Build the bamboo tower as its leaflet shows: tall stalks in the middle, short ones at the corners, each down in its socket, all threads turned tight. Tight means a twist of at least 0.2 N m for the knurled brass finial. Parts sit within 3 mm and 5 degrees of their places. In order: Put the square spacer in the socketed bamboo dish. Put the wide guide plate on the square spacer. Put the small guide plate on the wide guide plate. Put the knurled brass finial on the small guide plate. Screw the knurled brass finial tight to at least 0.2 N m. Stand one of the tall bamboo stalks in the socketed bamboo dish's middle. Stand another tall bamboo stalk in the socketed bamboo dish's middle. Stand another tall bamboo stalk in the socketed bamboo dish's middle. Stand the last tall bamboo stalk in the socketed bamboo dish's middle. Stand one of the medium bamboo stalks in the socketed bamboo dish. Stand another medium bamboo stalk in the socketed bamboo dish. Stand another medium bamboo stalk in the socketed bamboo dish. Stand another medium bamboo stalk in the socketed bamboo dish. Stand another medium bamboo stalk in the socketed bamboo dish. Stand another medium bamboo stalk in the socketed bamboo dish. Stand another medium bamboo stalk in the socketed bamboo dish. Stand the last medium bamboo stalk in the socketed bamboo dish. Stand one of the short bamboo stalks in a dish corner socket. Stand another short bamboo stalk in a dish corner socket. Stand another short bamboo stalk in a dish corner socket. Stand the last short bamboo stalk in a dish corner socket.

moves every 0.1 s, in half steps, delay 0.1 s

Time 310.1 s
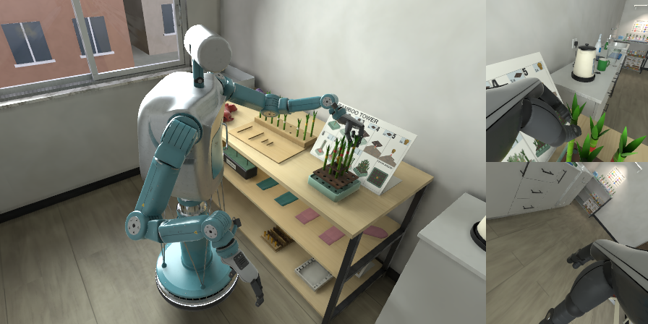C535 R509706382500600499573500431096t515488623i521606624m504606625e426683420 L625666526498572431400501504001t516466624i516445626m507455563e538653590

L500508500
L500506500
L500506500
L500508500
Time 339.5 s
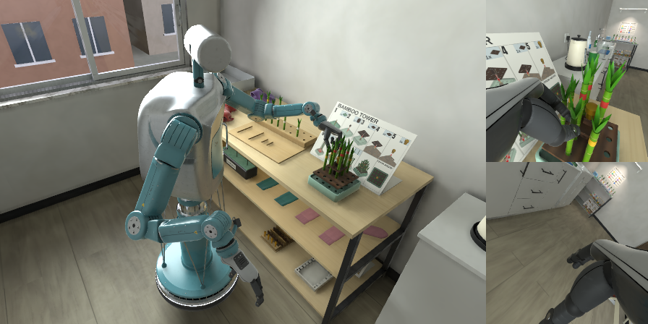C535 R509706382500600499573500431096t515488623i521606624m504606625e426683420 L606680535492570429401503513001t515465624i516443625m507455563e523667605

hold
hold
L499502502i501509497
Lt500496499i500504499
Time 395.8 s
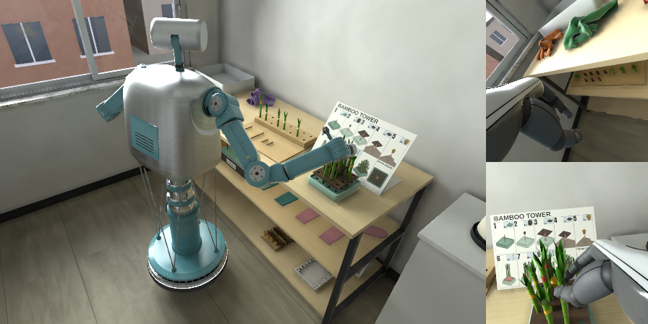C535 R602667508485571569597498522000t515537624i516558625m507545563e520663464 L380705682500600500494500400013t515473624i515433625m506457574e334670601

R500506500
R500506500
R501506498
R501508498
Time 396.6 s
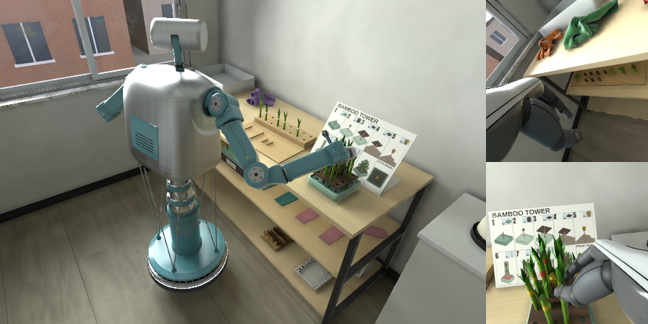C535 R602670508485571569598498522000t515537624i516558625m507545563e519664464 L380705682500600500494500400013t515473624i515433625m506457574e334670601

R500512500
R500512500
R500512500
R500512500
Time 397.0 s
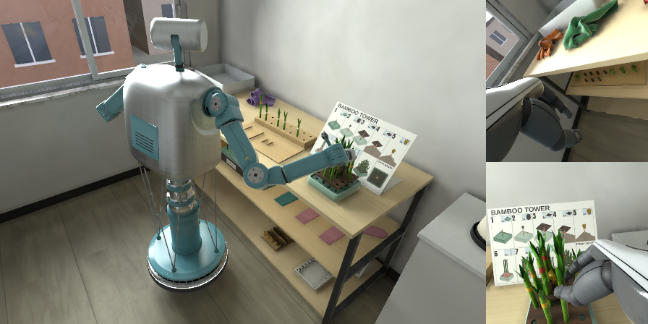C535 R602673508485571569597498522000t515537624i516558625m507545563e519665464 L380705682500600500494500400013t515473624i515433625m506457574e334670601

R500510500
R500510500
R500512500
R500512500
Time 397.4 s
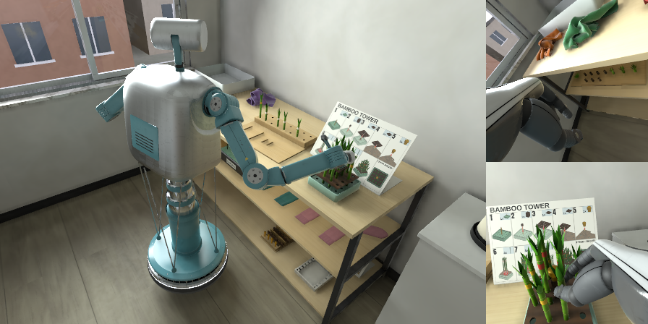C535 R602675508485571569597498522000t515537624i516558625m507545563e518666465 L380705682500600500494500400013t515473624i515433625m506457574e334670601

R500512500
R501512498
R501510498
R500510500
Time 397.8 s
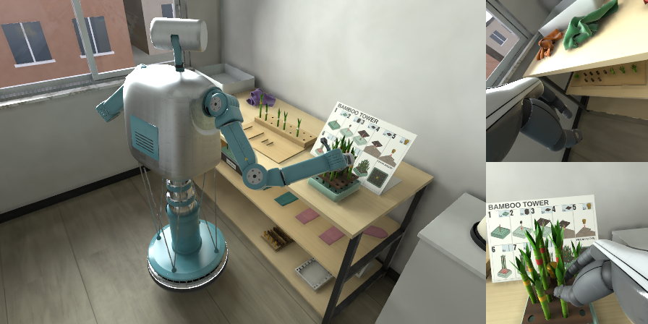C535 R602678507485571569598498522000t515537624i516558625m507545563e518667465 L380705682500600500494500400013t515473624i515433625m506457574e334670601

R500512500500500503500t503511496
R501512498
R503512500
R500512500
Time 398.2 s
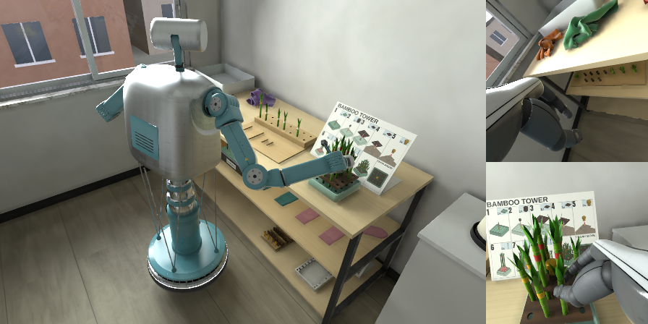C535 R603680507485570569598499522000t516537624i516558625m507545563e518667466 L380705682500600500494500400013t515473624i515433625m506457574e334670601

R500508500
R500500500
hold
hold
hold
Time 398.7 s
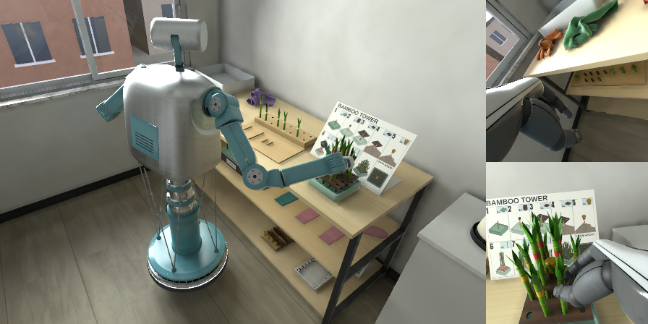C535 R603681507485570569598499522000t517537624i516558625m507545563e518668466 L380705682500600500494500400013t515473624i515433625m506457574e334670601

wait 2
Rt501511497i501491497
Rt500505499i500495499
Rt501500500i501500500
Rt500499500i500501500
Rt500498500i500502500
Rt500498500i499502500
Rt500497500i500503500
Rt500494500i500505500m500500502
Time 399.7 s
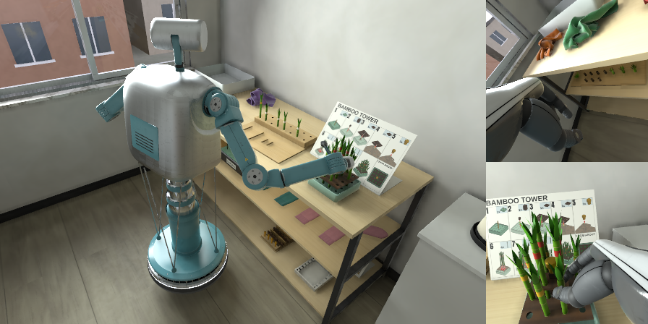C535 R603681507485570569598500522004t516534625i516561625m507545563e518668466 L380705682500600500494500400013t515473624i515433625m506457574e334670601

Rt499494500m500499507
Ri499503500m500499505
Rm500497505
Rm499500505
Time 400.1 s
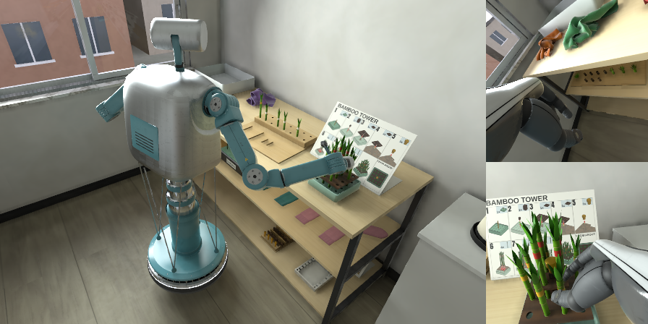C535 R603681507485570569598500522011t516528625i516565625m507544568e518668466 L380705682500600500494500400013t515473624i515433625m506457574e334670601

Rm499500505
R501494493
R504486483m500500502
R503480468
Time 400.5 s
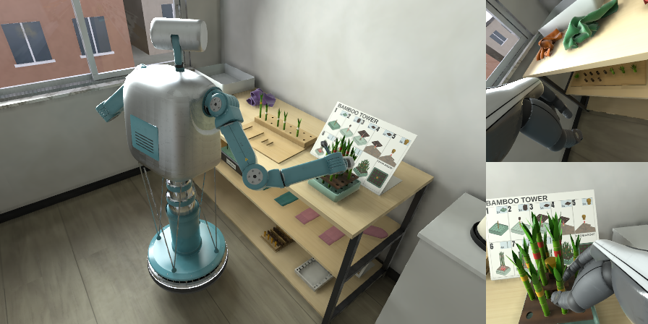C535 R603681507485570569598499522012t515527625i515566625m506543573e518668466 L380705682500600500494500400013t515473624i515433625m506457574e334670601

R503478456500498500500m500501501
R481498463500494500500
R446532487500492500500
R422550516500492500500
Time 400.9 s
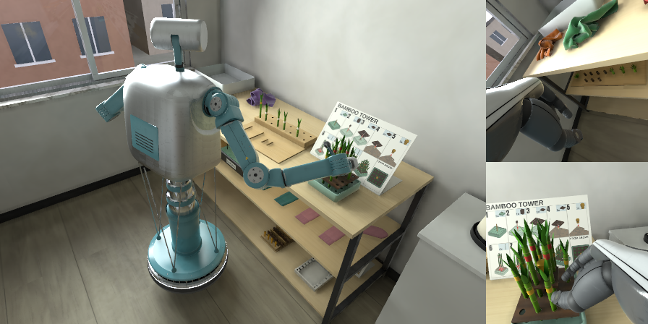C535 R602678500483570569597499524012t515527625i515566625m506544574e518665464 L380705682500600500494500400013t515473624i515433625m506457574e334670601

R417544543500492500500
R424530567500492500500
R431520583502492501500
R439510592502490501500
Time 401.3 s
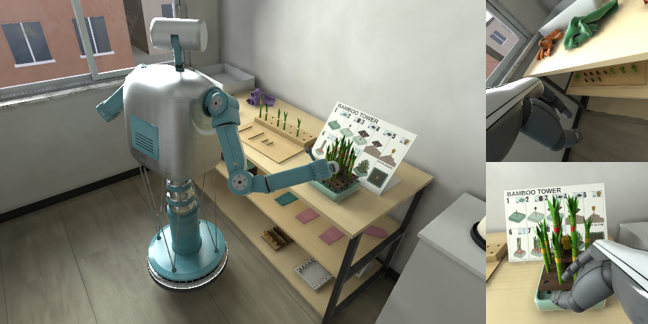C535 R585687507480571568596499529012t515527625i515566625m506544574e503674465 L380705682500600500494500400013t515473624i515433625m506457574e334670601

R450500599502490501500
R460492602500490500500
R466488604500490500500
R472484606502490501500
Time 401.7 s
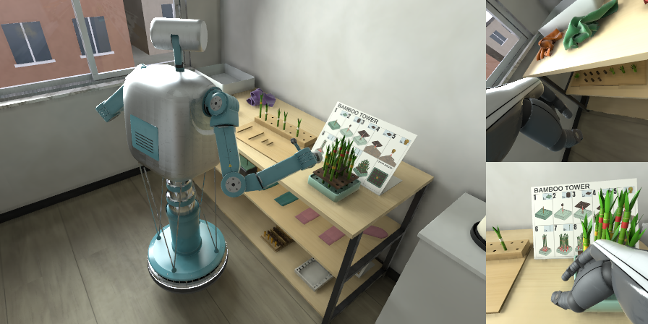C535 R574687528475571566593499536012t515527625i515566625m506544574e498679469 L380705682500600500494500400013t515473624i515433625m506457574e334670601

R476482607502490501500
R479480607500490500500
R482478607500488500500
R486476608501488498500
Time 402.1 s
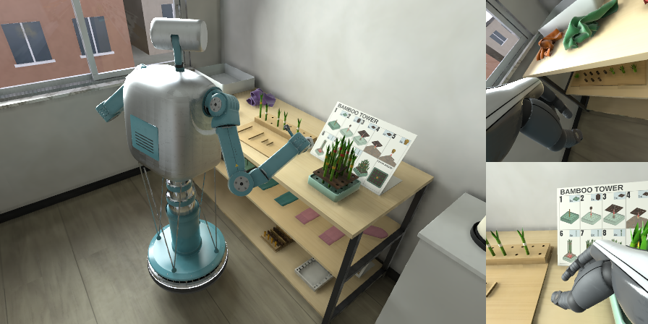C535 R567684550470571564591500542012t515527625i515566625m506544574e504681473 L380705682500600500494500400013t515473624i515433625m506457574e334670601

R492476607501490498500
R494474607500490500500
R496474608500488500500
R498474610500488500500
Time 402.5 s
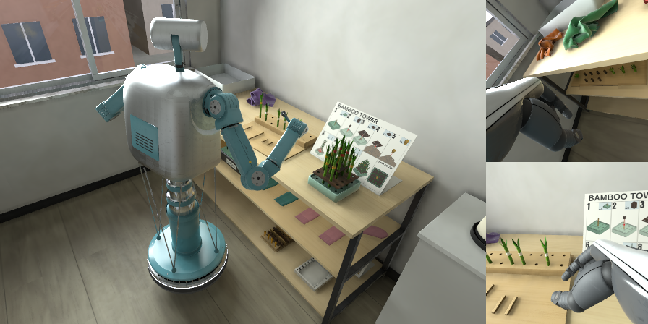C535 R565679573465571561587500550012t515527625i515566625m506544574e519681483 L380705682500600500494500400013t515473624i515433625m506457574e334670601

R498474610502488501500e563494584
R493478609502486501500e551494592
R489482610501486498500
R486484611501486498500
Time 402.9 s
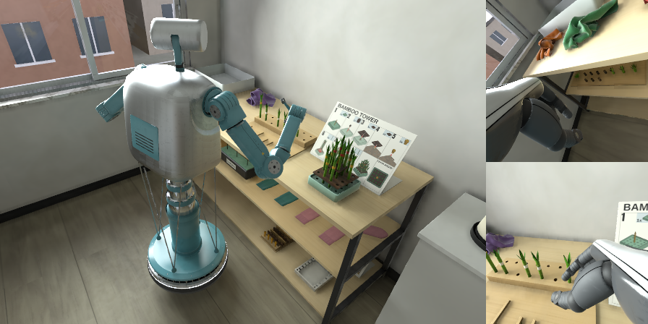C535 R563674596458570558581500558012t515527625i515566625m506544574e533679500 L380705682500600500494500400013t515473624i515433625m506457574e334670601

R483488611500486500500
R481492611500486500500
R479494610500486500500
R475498609503486500500
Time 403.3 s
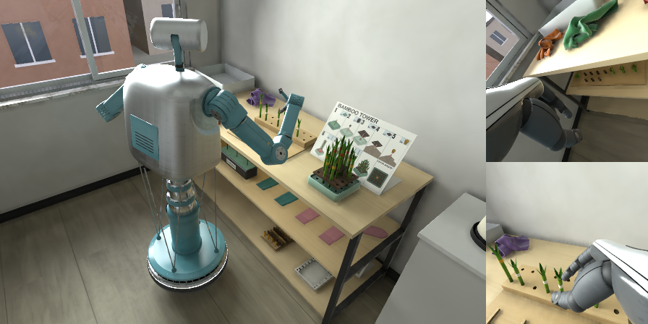C535 R559671619453571553575500566012t515527625i515566625m506544574e539676521 L380705682500600500494500400013t515473624i515433625m506457574e334670601

R471502611503488500500
R465504608500488500500
R462504606500488500500
R457506602500490500500
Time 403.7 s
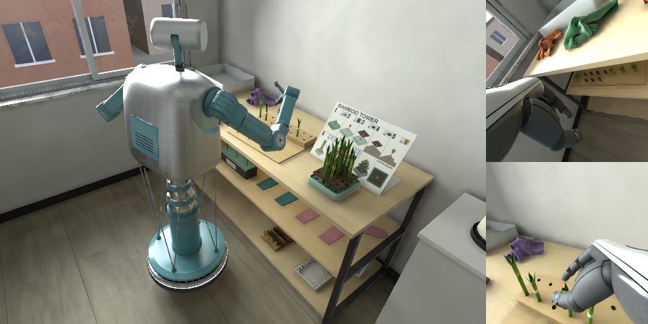C535 R553671642448571548568500573012t515527625i515566625m506544574e538671541 L380705682500600500494500400013t515473624i515433625m506457574e334670601

R455510598501492498500
R457514584501492498500e486470558
R459518565e499470536
R469518544502498501500e499480523
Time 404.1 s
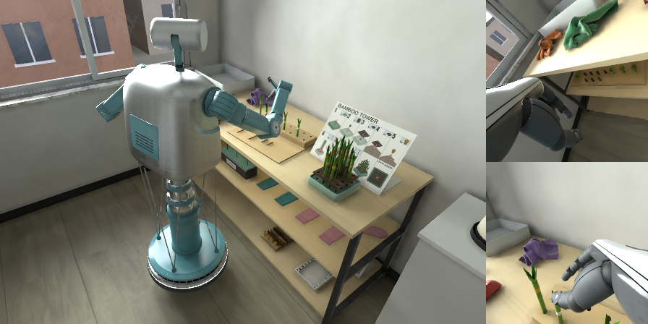C535 R543673662445571544562500578012t515527625i515566625m506544574e534665557 L380706682500600500494500400013t515473624i515433625m506457574e334670601

R478518526502498501500
R487514513
hold
R499502502
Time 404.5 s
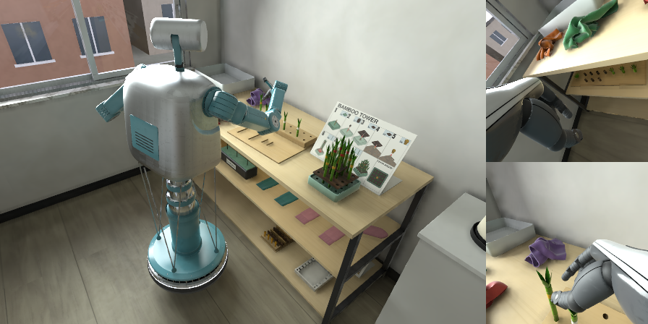C535 R538676668444571543561500579012t515527625i515566625m506544574e533662560 L380705682500600500494500400013t515473624i515433625m506457574e334670601

hold
hold
R492508506
R482522516
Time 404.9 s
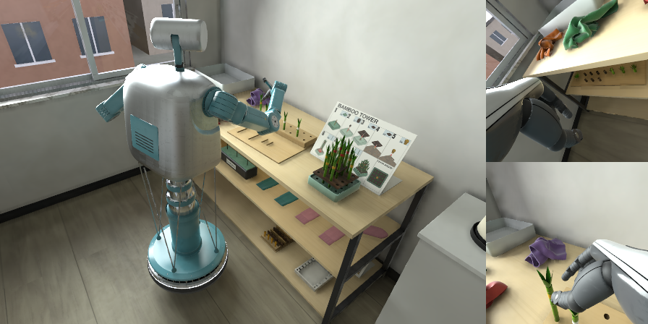C535 R538676669444570544561500579012t515527625i515566625m506544574e533662560 L380705682500600500494500400013t515473624i515433625m506457574e334670601

R476530519
R479528519
R486520514
hold
